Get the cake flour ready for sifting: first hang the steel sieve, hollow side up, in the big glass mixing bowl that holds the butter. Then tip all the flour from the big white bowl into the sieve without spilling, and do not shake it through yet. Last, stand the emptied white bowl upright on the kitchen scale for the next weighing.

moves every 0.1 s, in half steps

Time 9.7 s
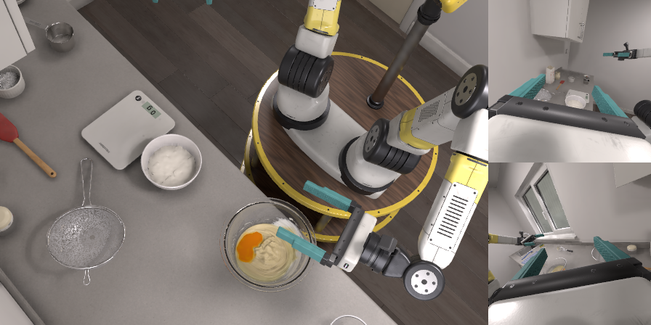C564 R487718455494507400401513507110e578698514 L547731340414507550550511586110e632686380

R502498501500500500495 L502498501
R496510495502498501500
R484526487506498502485
R469546478511496502500
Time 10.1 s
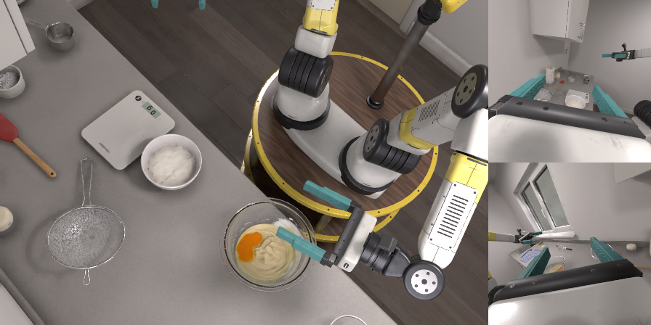C564 R484722453495510401401513506095e575698513 L547731340414507550550511586110e632686380

R456564469514492504490
R447576461516492505500 L503500502
R443580459516492505489
R445580460517492506500
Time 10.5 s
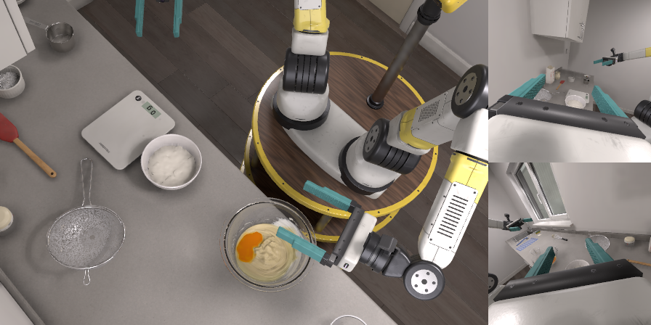C564 R472739444502521402400509500074e558698513 L547731341413507550550511586110e632685380

R444582461518492505490
R441582462518494505500
R441580459518494505490
R442580460520494506500
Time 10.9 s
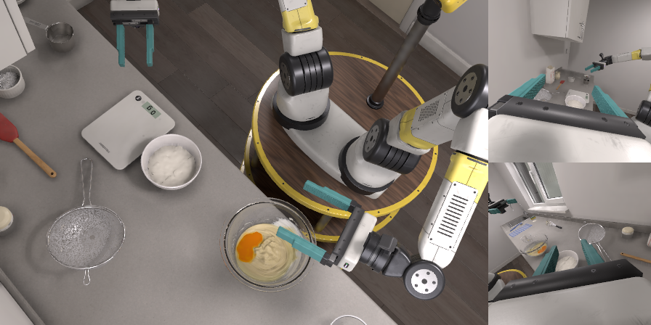C564 R459757435508533406400506494054e539706516 L547731341413507550550511586110e633685380

R442582460519494508489
R441582462517494506500
R441582462518494505490
R441580462520492506500
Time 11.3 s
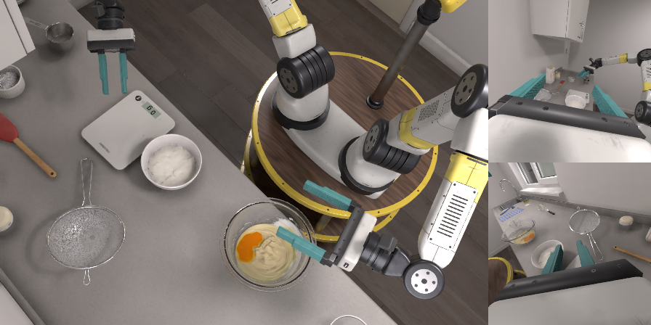C564 R446775426512546412401503488033e520716514 L547731341413507550550511586110e633685380

R442580460519492508491
R442582460517494506500
R443580459516494505489
R446580455516494505500
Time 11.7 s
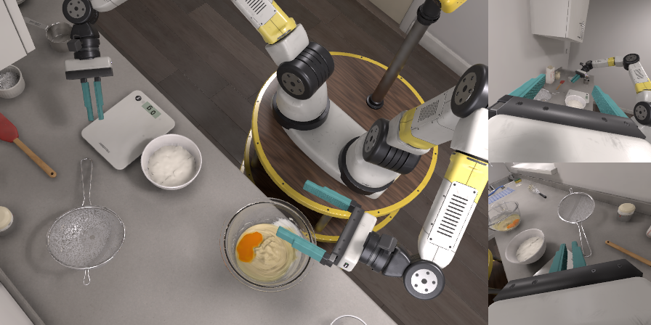C564 R435791418516555418402501482013e502727506 L547731341413507550550511586110e633685380

R449580453517494506500e431562455
R453578451516494505500e437574461
R458576451512496503500e441578462
R466562457509498504500e455564463
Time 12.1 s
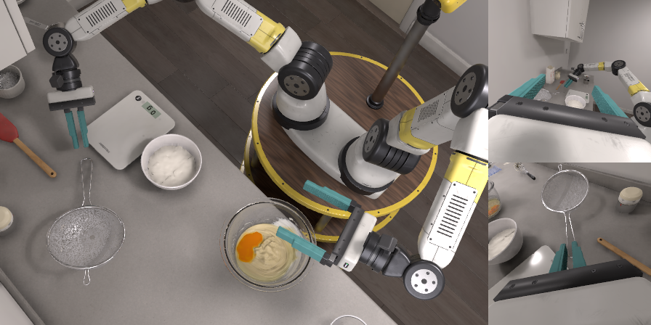C564 R423811406519565426403501476013e488743497 L547731341413507550550511586110e633685380

R480544465507498504500
R491524480
R497508493
hold
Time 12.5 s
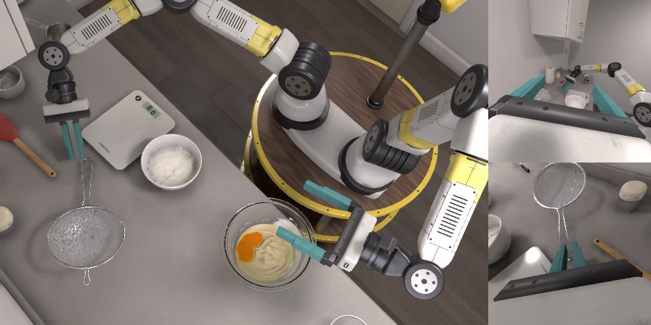C564 R421816402518567428403500476013e484749492 L547731341414507550550511586110e633685380

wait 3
R504496500
hold
R504496500
hold
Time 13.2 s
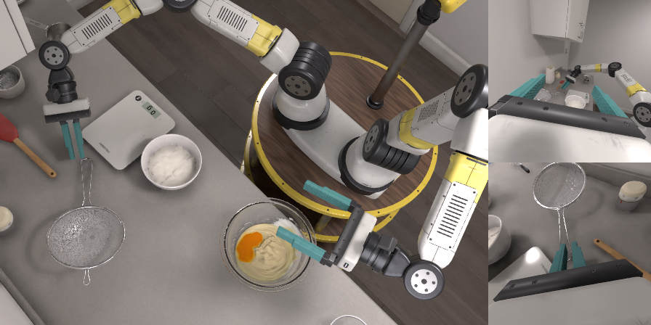C564 R421815402518567428403500476013e484748492 L547731341414507550550511586110e633685380

hold
hold
R507508490
R511518479
R515522474e490518493
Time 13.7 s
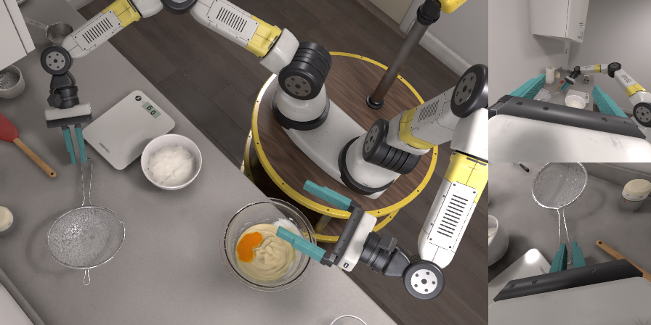C564 R422818399518567428403500476013e484749492 L547731341414507550550511586110e633685380

R512520474e489526498
R510518478e492522495
R509516479e492514490
R508514481e493512488
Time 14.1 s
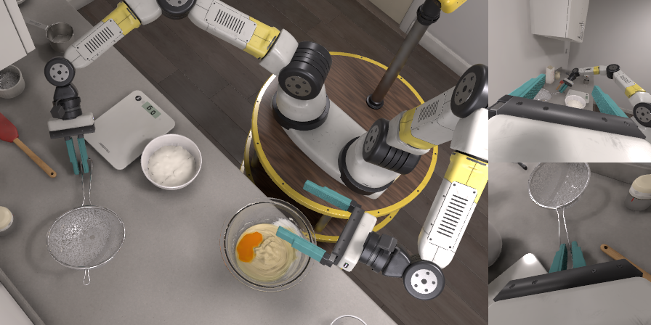C564 R424823394518567428403500476013e482753491 L547731341414507550550511586110e633685380

R507514485
R504508491
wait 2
R504498500500500500487
hold
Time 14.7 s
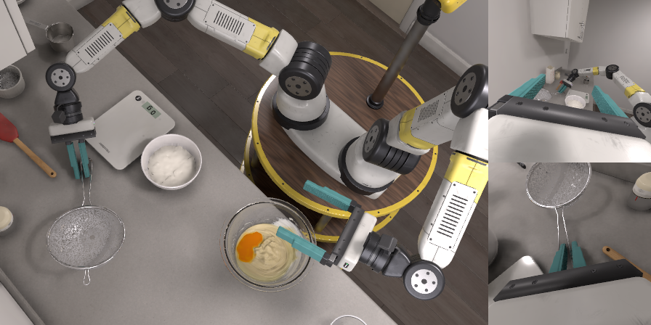C564 R424824393518567428403500476013e482754490 L547731341414507550550511586110e633685380

hold
hold
hold
hold
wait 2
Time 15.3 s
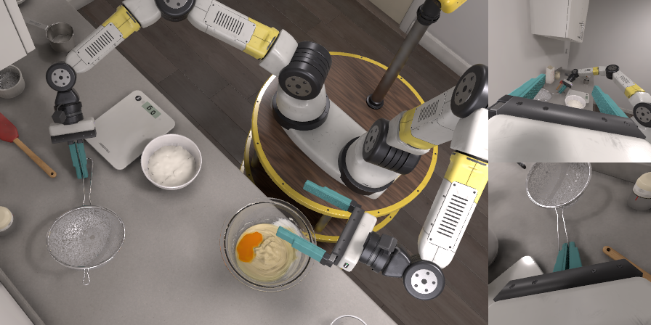C564 R424824393518567428403500476003e482754491 L547731341414507550550511586110e633685380

R507478500503498499500
R514456500504496500500
R523432498504494500500
R530414498504492500500
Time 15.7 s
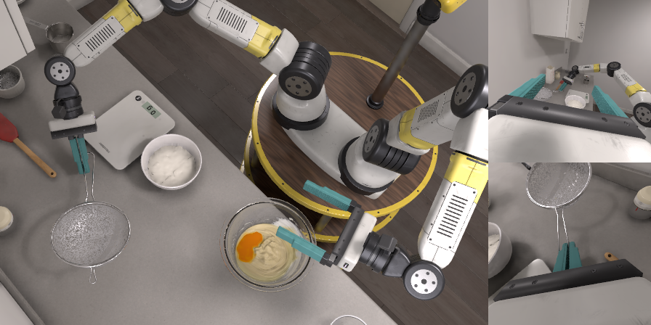C564 R427814392520569431404501473003e483747489 L547731341414507550550511586110e633685380

R535404497504492500500
R543404497506492502500
R554412497507492500500
R565418495507490500500
